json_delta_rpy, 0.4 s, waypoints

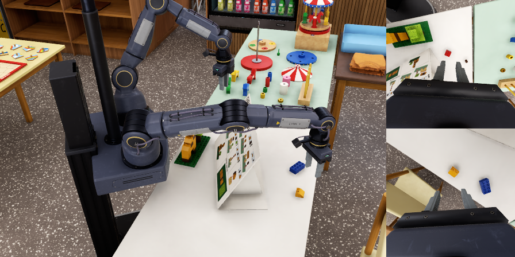R 663 -376 135, -1 0 -100, -9 100 0, 52. L 492 152 242, 0 0 -100, 76 65 0, 26. Base. Camera -6 -1320 1118, 18 79 -58, 96 -26 -5

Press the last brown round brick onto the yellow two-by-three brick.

{"right": {"position": {"x": 0.1, "y": -0.2, "z": -0.1}, "rotation": {"roll": 0.0, "pitch": -0.1, "yaw": 0.0}}, "left": {"position": {"x": 0.3, "y": -0.8, "z": 0.1}}, "base": {"forward": 10.2, "left": -13.9, "turn_left": 4.1}}
